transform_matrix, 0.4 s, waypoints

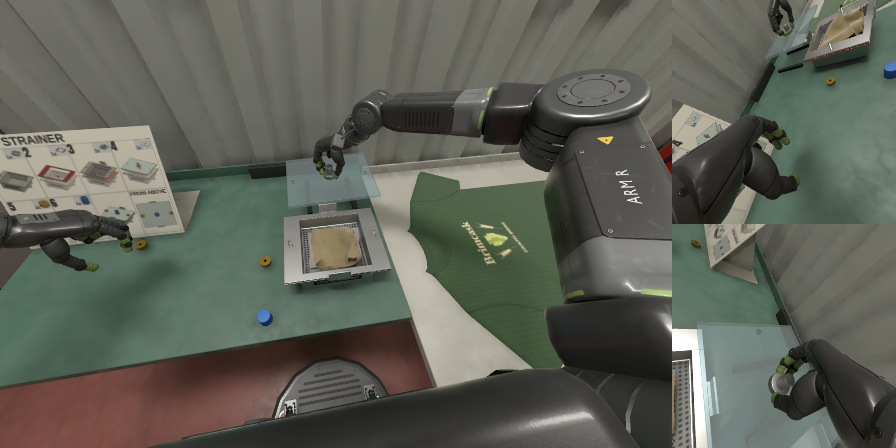R 599 -75 150, 3 1 -100, 70 71 3, 27, tips 14 25 124, 23 67 125, 5 67 125, -10 43 56, -22 42 51. L 392 413 153, 0 0 -100, -71 71 0, 46, tips 15 -17 124, 24 -77 125, 6 -77 125, -10 -40 66, -21 -39 60. Base. Head -9 49. Camera 79 -10 553, 63 -10 -77, -16 -99 0
right matrix: -0.710 0.703 0.028 0.599 0.704 0.711 0.008 -0.075 -0.014 0.025 -1.000 0.150; gripper: 0.027; thumb: 0.014 0.025 0.124; index: 0.023 0.067 0.125; middle: 0.005 0.067 0.125; ring: -0.010 0.043 0.056; little: -0.022 0.042 0.051
left matrix: -0.706 -0.709 0.001 0.392 -0.709 0.706 -0.002 0.413 0.000 -0.002 -1.000 0.153; gripper: 0.046; thumb: 0.015 -0.017 0.124; index: 0.024 -0.077 0.125; middle: 0.006 -0.077 0.125; ring: -0.010 -0.040 0.066; little: -0.021 -0.039 0.060
base: 0.000 0.000 0.000
head: -0.157 0.864

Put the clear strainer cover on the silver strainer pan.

right matrix: -0.722 0.691 0.023 0.445 0.692 0.722 0.017 -0.060 -0.005 0.028 -1.000 0.150; gripper: 0.012; thumb: 0.016 0.052 0.115; index: 0.021 0.053 0.121; middle: 0.005 0.053 0.119; little: -0.021 0.042 0.051
left matrix: -0.705 -0.709 0.002 0.392 -0.709 0.705 -0.001 0.413 -0.001 -0.002 -1.000 0.153; index: 0.024 -0.076 0.125; ring: -0.011 -0.040 0.066; little: -0.021 -0.039 0.059
